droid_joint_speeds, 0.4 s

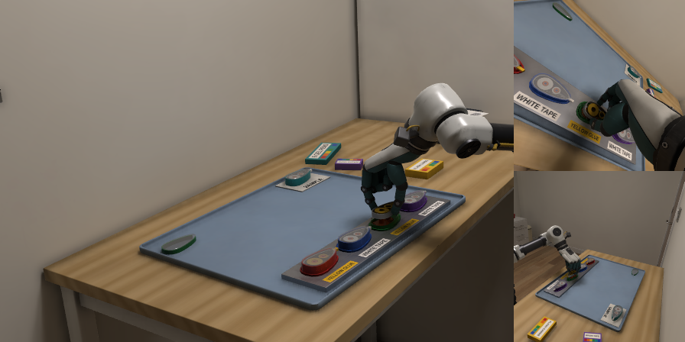R joints -1 5 106 -30 -90 66, 378 -349 52, 0 0 -100, 35 -94 0, 17, tips 15 25 124, 15 70 126, 6 45 65, -10 42 57, -21 41 52. Torso joints 387. Base. Camera 1170 617 546, -45 -84 -31, -86 50 -8

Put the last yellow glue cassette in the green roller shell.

[0.00, -0.01, -0.05, -0.01, 0.03, 0.04, 0.98, 0.000, 0.000, 0.000, 0.000, 0.000, 0.000, 0.000, 0.000, 0.000, 0.000, 0.000, 0.000, 0.000, 0.000, 0.000, 0.000, 0.000, 0.000, 0.000]
